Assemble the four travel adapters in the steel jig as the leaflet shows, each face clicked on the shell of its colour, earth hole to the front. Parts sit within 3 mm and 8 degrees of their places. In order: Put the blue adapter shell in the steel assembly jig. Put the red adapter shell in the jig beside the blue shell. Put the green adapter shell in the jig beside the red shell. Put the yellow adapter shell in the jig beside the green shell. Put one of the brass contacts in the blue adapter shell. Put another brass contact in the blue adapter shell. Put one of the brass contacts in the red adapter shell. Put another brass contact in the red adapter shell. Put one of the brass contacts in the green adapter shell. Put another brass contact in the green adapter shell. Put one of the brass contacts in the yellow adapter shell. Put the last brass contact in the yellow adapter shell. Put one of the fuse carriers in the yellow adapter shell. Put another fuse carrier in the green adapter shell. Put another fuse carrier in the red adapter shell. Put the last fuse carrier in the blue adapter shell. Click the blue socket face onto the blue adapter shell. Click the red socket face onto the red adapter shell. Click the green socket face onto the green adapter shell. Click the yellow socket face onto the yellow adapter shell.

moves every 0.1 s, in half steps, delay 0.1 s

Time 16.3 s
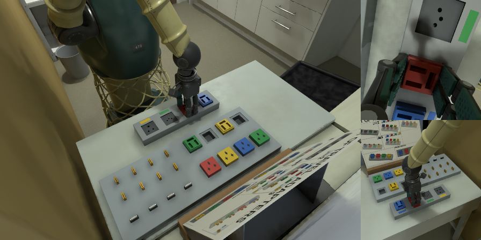C550 R503656397500600500450500586050e440500421

R502502501500498500514
hold
R500500500
hold
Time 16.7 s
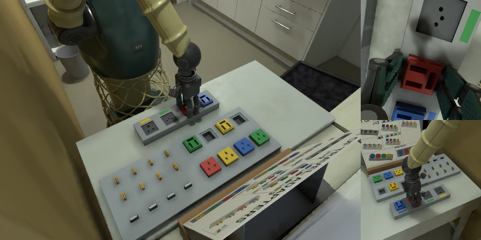C550 R503657397500600500449500586064e440500421

hold
R500498500
R500484500e489492502
R500470497e478486503
R502468477e476492492
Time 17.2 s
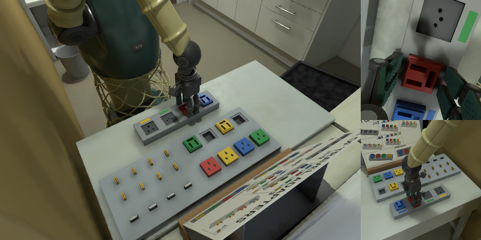C550 R503654397500600500449500586064e439499421

R504476451e478502476
R506488428e484512461
R506494415e488518452
R505498412e492522450
